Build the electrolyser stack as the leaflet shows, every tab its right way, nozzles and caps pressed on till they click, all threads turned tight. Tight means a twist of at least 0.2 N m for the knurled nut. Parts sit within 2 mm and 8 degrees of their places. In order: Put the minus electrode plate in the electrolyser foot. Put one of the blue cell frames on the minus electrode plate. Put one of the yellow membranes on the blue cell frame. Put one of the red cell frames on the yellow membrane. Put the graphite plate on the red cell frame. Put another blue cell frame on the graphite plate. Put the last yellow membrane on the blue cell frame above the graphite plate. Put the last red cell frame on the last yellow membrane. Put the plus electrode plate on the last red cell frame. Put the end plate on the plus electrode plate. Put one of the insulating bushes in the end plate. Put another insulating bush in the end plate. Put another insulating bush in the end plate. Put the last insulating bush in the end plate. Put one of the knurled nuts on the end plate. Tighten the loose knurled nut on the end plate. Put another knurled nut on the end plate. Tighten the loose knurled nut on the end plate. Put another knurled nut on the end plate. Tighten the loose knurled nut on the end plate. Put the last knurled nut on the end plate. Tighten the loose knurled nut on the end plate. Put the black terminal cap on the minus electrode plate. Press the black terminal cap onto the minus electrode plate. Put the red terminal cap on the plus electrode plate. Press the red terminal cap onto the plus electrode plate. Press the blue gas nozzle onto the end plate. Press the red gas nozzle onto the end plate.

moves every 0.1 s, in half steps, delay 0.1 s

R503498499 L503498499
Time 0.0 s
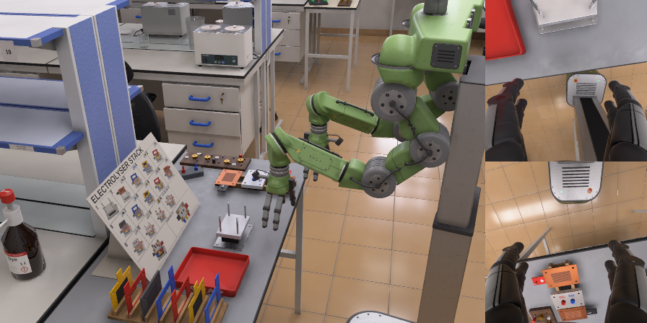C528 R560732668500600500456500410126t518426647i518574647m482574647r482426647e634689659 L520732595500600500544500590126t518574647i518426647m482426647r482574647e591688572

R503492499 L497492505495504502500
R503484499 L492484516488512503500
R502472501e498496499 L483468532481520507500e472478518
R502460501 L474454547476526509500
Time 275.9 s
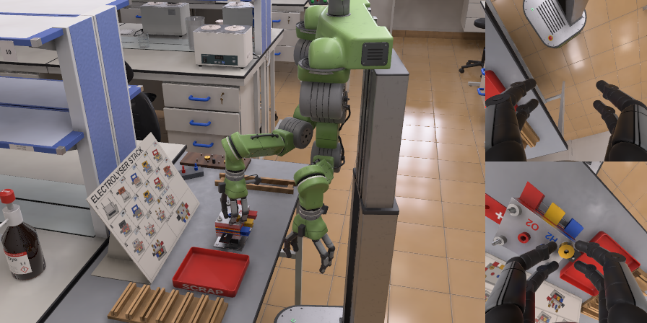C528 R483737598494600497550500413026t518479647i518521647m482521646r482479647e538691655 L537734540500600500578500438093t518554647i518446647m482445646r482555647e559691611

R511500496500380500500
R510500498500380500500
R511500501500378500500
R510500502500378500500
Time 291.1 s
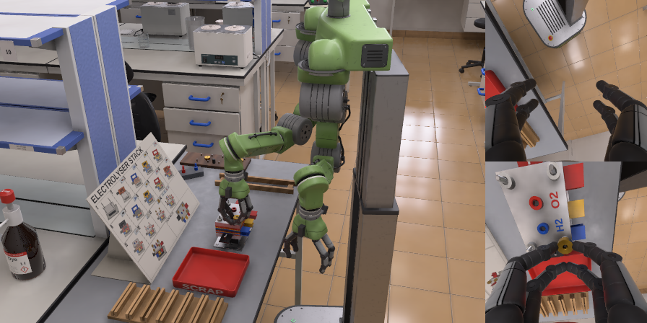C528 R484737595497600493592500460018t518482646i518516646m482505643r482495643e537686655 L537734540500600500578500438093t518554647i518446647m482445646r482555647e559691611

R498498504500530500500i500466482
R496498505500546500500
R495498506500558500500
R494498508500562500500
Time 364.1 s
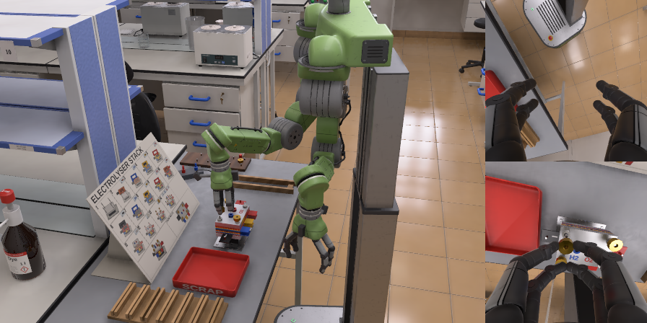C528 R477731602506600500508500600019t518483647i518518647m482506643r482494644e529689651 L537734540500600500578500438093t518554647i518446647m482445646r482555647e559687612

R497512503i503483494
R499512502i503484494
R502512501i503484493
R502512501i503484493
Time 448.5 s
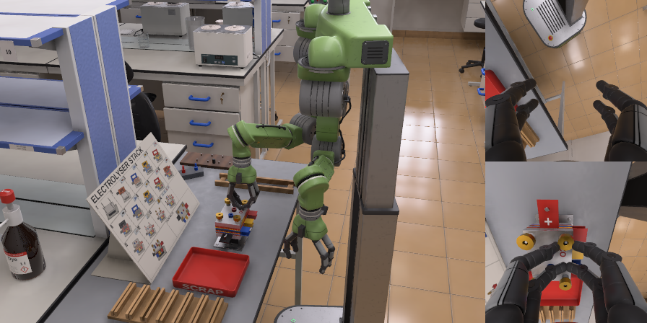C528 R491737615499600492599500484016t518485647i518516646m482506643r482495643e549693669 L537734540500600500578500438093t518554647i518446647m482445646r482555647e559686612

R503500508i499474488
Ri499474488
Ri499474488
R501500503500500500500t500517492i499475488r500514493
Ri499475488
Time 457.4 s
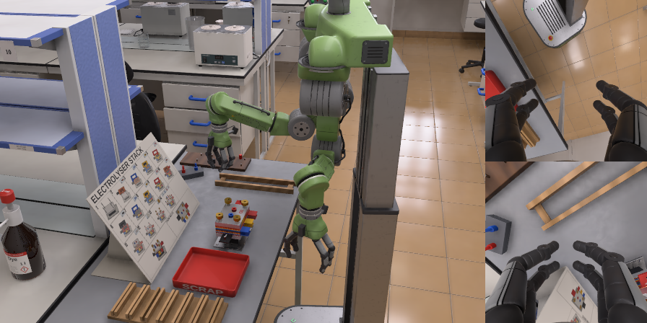C528 R468736687497600500569502428021t519482646i518519646m482518647r482481647e544693677 L537734540500600500578500438093t518554647i518446647m482445646r482555647e559686612

R465520623508528502500
R466524621505526503500
R467528619503524503500
R469532614499518502500
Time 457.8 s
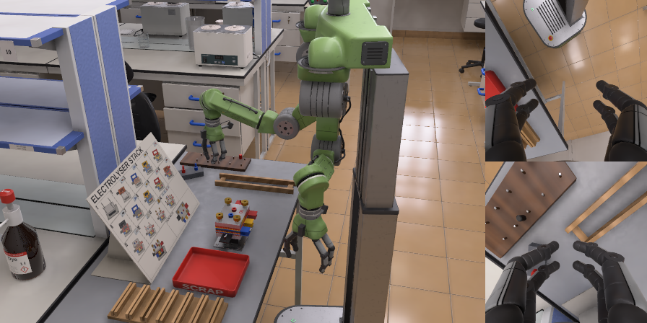C528 R461741713498600504553504416021t519482646i518519646m482518647r482481647e533694684 L537734540500600500578500438093t518554647i518446647m482445646r482555647e559686612

R474536600496512498500
R481532575495508497500
R486524549496504498500
R494512523498500499500
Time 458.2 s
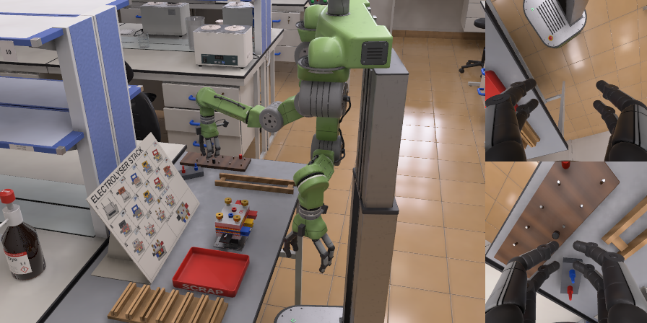C528 R455750736500600499544499410021t519482646i518519646m482518647r482481647e521691697 L537734541500600500578500438093t518554647i518446647m482445646r482555647e559686612

hold
R502498496
hold
hold
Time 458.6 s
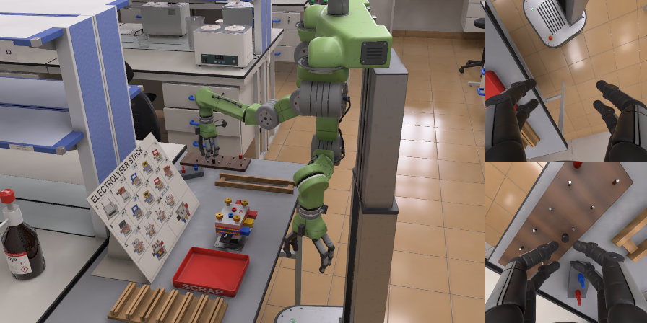C528 R454751738500600499544499410021t519482646i518519646m482518647r482481647e520690698 L537734540500600500578500438093t518554647i518446647m482445646r482555647e559686613

hold
hold
R500498496
hold
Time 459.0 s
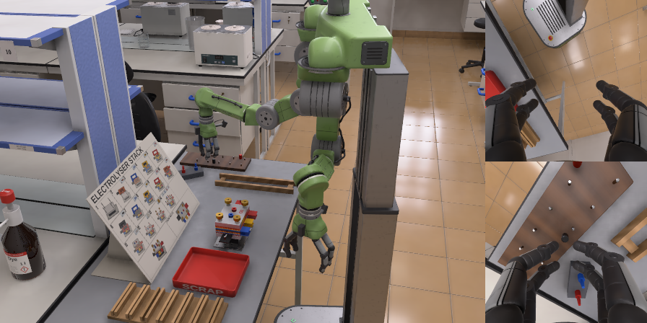C528 R454751738500600499544499410021t519482646i518519646m482518647r482481647e520690698 L537734540500600500578500438093t518554647i518446647m482445646r482555647e559686612

hold
hold
R505510503502500501500e503494499
R506522505
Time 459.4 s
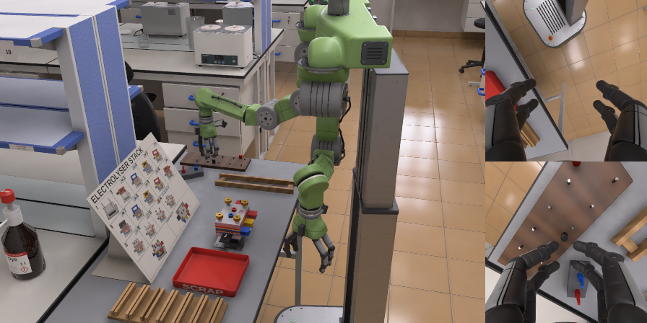C528 R454751737500600499544499410021t519482646i518519646m482518647r482481647e520690697 L537734540500600500578500438093t518554647i518446647m482445646r482555647e559686612

R507524503502500501500
R504522500
R503518499
R501518498
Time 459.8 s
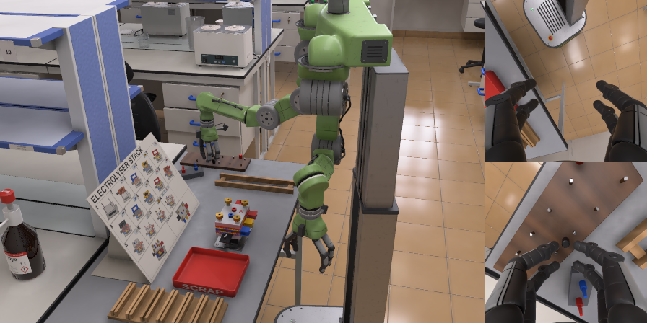C528 R455756738500600500544500410021t519482646i518519646m482518647r482481647e521691697 L537734540500600500578500438093t518554647i518446647m482445646r482555647e559685613

hold
hold
R503498499
hold
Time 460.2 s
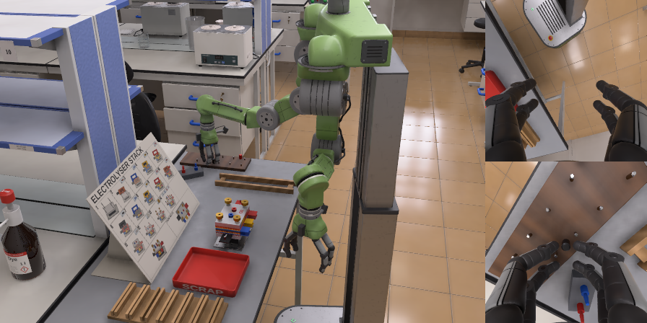C528 R455758738500600500544500410021t519482646i518519646m482518647r482481647e521691697 L537734540500600500578500438093t518554647i518446647m482445646r482555647e559685613

hold
hold
hold
R503498497
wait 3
R500496500
hold
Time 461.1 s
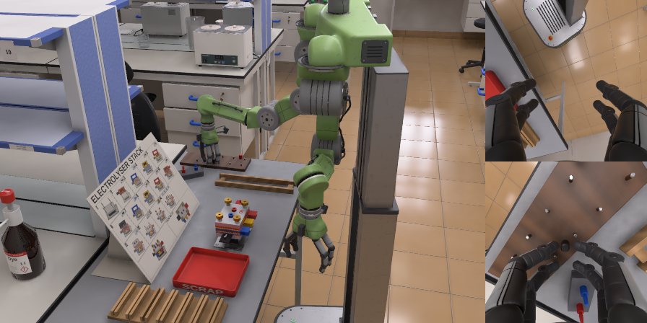C528 R455758738500600500544500410021t519482646i518519646m482518647r482481647e521691697 L537734540500600500578500438093t518554647i518446647m482445646r482555647e559685613

hold
R501498498
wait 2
Rt500502500i500498500m500497500r500503500
Rt500504500i500496500m500495500r500506500
Ri500495500m500495500
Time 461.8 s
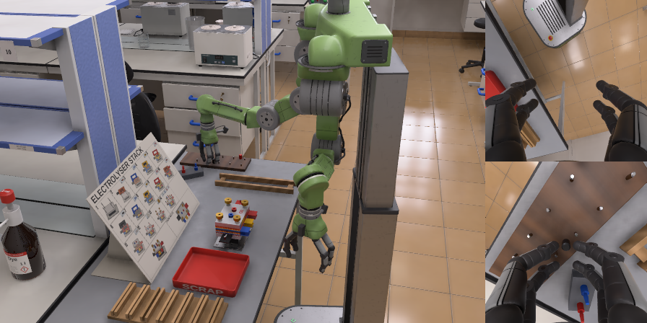C528 R455758738500600500544500410020t519482646i518519646m482518647r482482647e521691697 L537734540500600500578500438093t518554647i518446647m482445646r482555647e559685613

Rt500504500i500495500m500495500r500506500
Rt500504500i500495500m500495500r500506500
Rt500504500i500498500m500495500r500506500
Rt500499500i500501500m500495500r500506500
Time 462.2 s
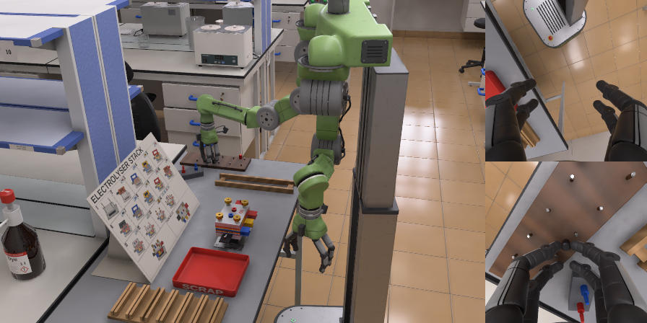C528 R455758738500600500544500410011t519487646i518514647m482512647r482488647e521691697 L537734540500600500578500438093t518554647i518446647m482445646r482555647e559685613

Rm500495500r500506500
Rt500501499i500498499r500502499
Rt500507498i500490497m500493497r500507496
Rt500512496i500483493m500486492r500514492
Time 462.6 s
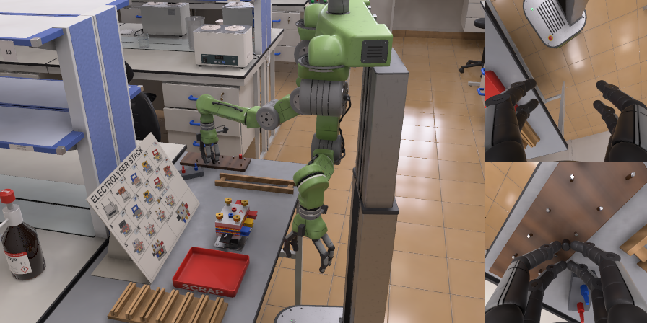C528 R455758738500600500544500410012t519486646i518515647m482507647r482494647e521691697 L537734540500600500578500438093t518554647i518446647m482445646r482555647e559685613

Rt500515494i500479490m500482489r500519489
Ri500480491r500518490
Rm500483491
hold
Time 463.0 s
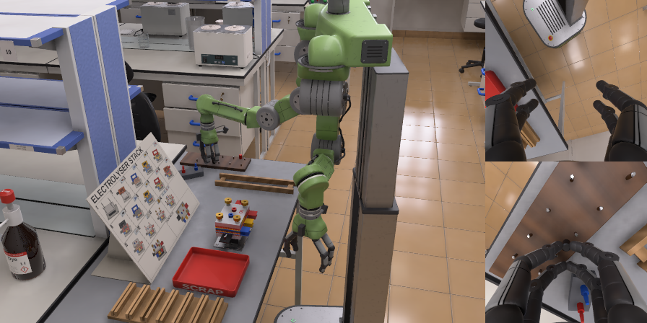C528 R455758738500600500544500410008t519489646i518513646m482506645r482495645e521691697 L537734540500600500578500438093t518554647i518446647m482445646r482555647e559685613

hold
R503484499
R502468496
R501454487504502502500
R502450472505502504500
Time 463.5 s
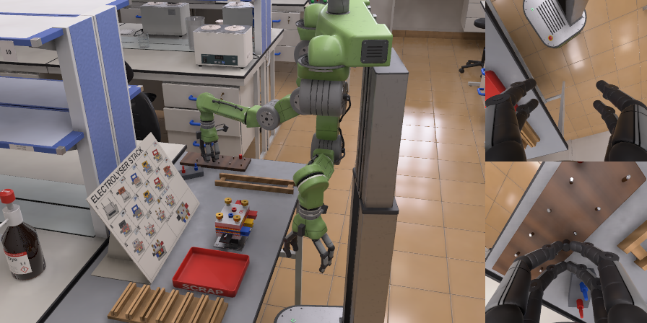C528 R455755738499600500544500410008t519489646i518513646m482506645r482495645e521690697 L537734540500600500578500438093t518554647i518446647m482445646r482555647e559685613

R501452445506502507500
R500456419509500509500
R499460394507496508500
R499462378503490508500
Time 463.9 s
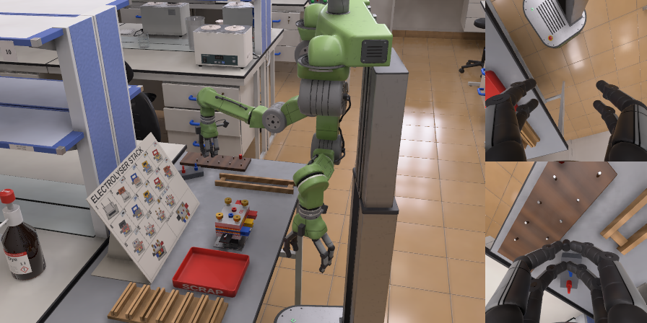C528 R455744725494600506543509410008t519489646i518513646m482506645r482495645e529692687 L537734540500600500578500438093t518554647i518446647m482445646r482555647e559685613

R497468373498484508500
R500472372497482507500
R500476372495480506500
R500478372493478506500e519504473 Le500498500
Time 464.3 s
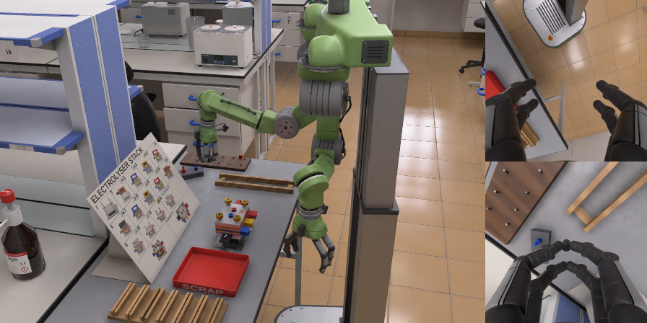C528 R454738702488599506551512415008t519489646i518513646m482506645r482495645e535692680 L537734540500600500578500438093t518554647i518446647m482445646r482555647e559685613

R501480370493476506500
R502482371493476506500
R502482371491476505500
R502482371491476505500
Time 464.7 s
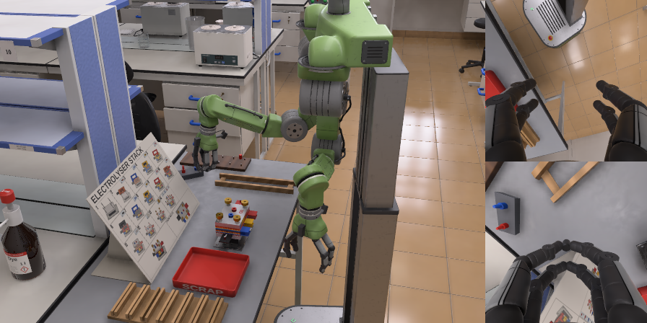C528 R454733671482598500565512425008t519489646i518513646m482506645r482495645e539692674 L537734540500600500578500438093t518554647i518446647m482445646r482555647e559685613

R502484371491476505500
R505486370491476505500
R507486371491476505500
R509486370491476505500
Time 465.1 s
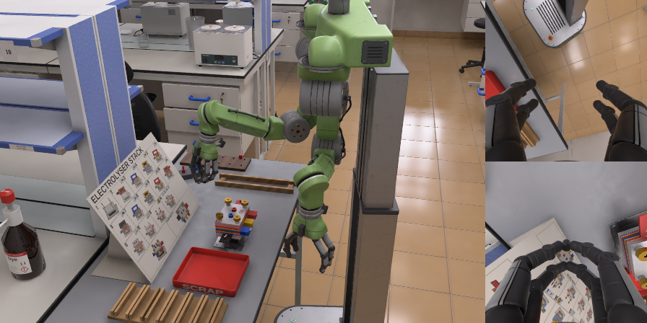C528 R454730647480598493576511435008t519489646i518513646m482506645r482495645e538691671 L537734540500600500578500438093t518554647i518446647m482445646r482555647e559685613

R511490371492476503500
R514494370493478501500
R518500370496480500500
R524506372497480497500
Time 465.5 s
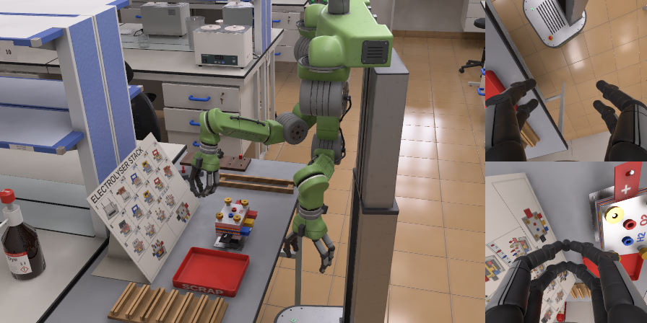C528 R456728620479597485585510448008t519489646i518513646m482506645r482495645e534690664 L537734540500600500578500438093t518554647i518446647m482445646r482555647e559685613

R532518378502484492500
R542532390507488485500
R549544408515496483500
R548550430520502481500
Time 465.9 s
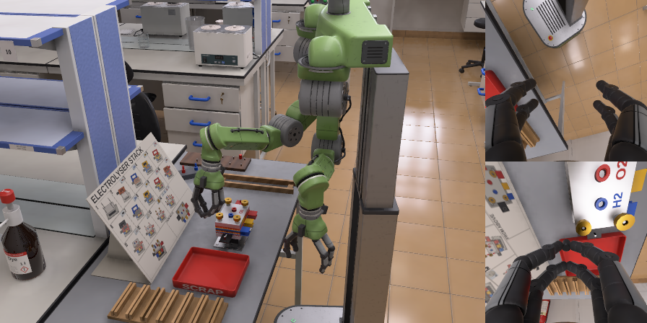C528 R463732595487598486591506458008t519489646i518513646m482506645r482495645e529686652 L537734540500600500578500438093t518554647i518446647m482445646r482555647e559685613

R541544455519506482500
R529532476514506489500
R516516490507504494500
hold
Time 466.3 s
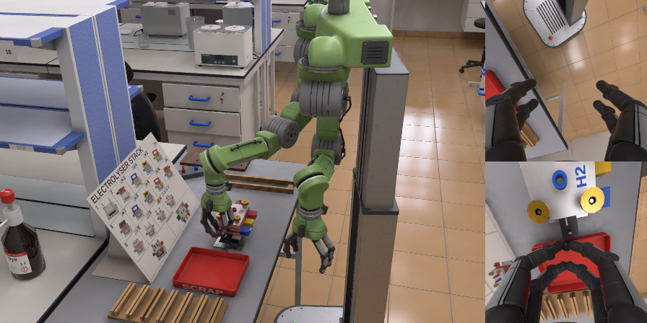C528 R471741584499600500590501456008t519489646i518513646m482506645r482495645e524682641 L537734540500600500578500438093t518554647i518446647m482445646r482555647e559685613

R504500502498500499500
hold
hold
R507502510
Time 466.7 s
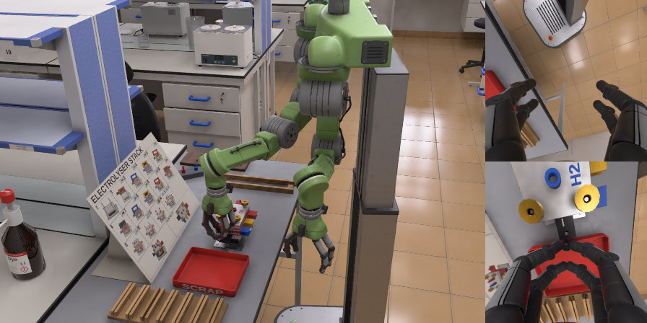C528 R472742584500600500590500455008t519489646i518513646m482506645r482495645e524682640 L537734540500600500578500438093t518554647i518446647m482445646r482555647e559685613

R510506516
R512512517
R508512512
R505516509
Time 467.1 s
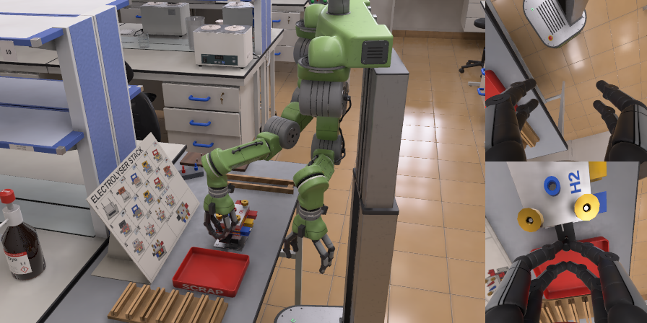C528 R473744586500600500590500456008t519489646i518513646m482506645r482495645e526684643 L537734540500600500578500438093t518554647i518446647m482445646r482555647e559685613

R501514503
R502514501
R502514501
hold
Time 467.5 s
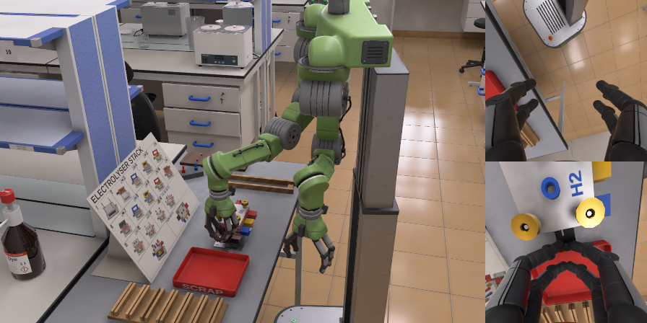C528 R473747587500600500590500456008t519489646i518513646m482506645r482495645e526685643 L537734540500600500578500438093t518554647i518446647m482445646r482555647e559685613

hold
hold
hold
hold
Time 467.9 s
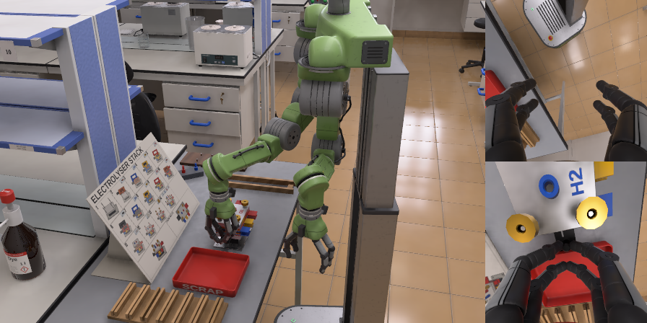C528 R473748587500600500590500456008t519489646i518513646m482506645r482495645e526685643 L537734540500600500578500438093t518554647i518446647m482445646r482555647e559685613

hold
R503502503
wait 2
Rt500511495i500485494m500487493r500513493
Rt500504498i500495498m500496498r500505498
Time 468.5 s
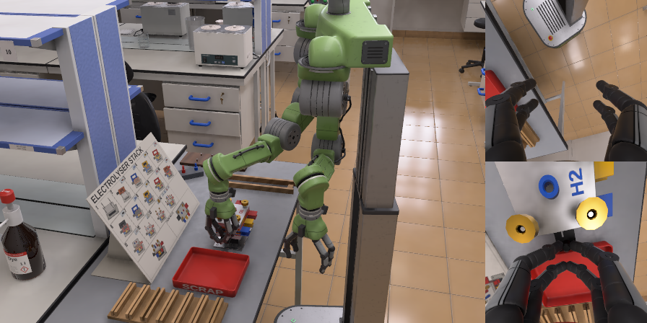C528 R473748587500600500590500456008t519489646i518513646m482506645r482495645e526685643 L537734540500600500578500438093t518554647i518446647m482445646r482555647e559685613

Rt500499500i500501500m500501500r500499500
Rt500499500i500501500m500501500
Rt500498500i500501500m500501500r500498500
Rt500497500i500502500m500502500r500498500
